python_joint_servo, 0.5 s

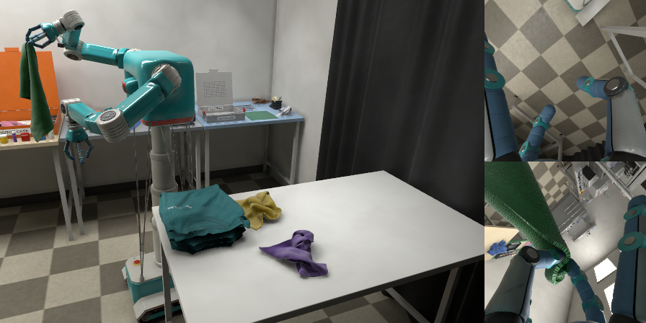R joints 87 47 -37 117 44 -105 64, 516 -150 1470, 91 3 -42, 42 2 91, 1, tips 0 -9 121, 85 0 117, 0 5 118, -75 0 122. L joints 53 42 -59 110 67 -95 74, 396 164 1028, 0 -1 -100, -100 -3 0, 40, tips 0 27 123, 95 0 110, 0 -26 123, -94 0 111. Torso joints 626. Base. Camera 448 1727 1615, -44 -81 -39, -89 46 3
right.servo_j([1.518, 0.812, -0.650, 2.042, 0.773, -1.829, 1.126])
right.gripper.move(0.001)
right.move_thumb(0.000, -0.009, 0.121)
right.move_index(0.085, 0.000, 0.117)
right.move_middle(0.000, 0.005, 0.118)
right.move_ring(-0.075, 0.000, 0.122)
left.servo_j([0.930, 0.729, -1.035, 1.916, 1.173, -1.655, 1.283])
left.gripper.move(0.040)
left.move_thumb(0.000, 0.027, 0.123)
left.move_index(0.095, 0.000, 0.110)
left.move_middle(0.000, -0.026, 0.123)
left.move_ring(-0.094, 0.000, 0.111)
torso.move(0.626)
base.move(0.000, 0.000, 0.000)

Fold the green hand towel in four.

right.servo_j([1.517, 0.811, -0.650, 2.039, 0.772, -1.827, 1.125])
right.gripper.move(0.000)
right.move_thumb(0.000, 0.009, 0.108)
right.move_index(0.085, 0.000, 0.118)
right.move_middle(0.000, -0.018, 0.100)
left.servo_j([0.931, 0.728, -1.035, 1.913, 1.173, -1.655, 1.281])
left.move_index(0.097, 0.000, 0.108)
left.move_ring(-0.097, 0.000, 0.107)
base.move(-0.166, 0.000, 0.000)
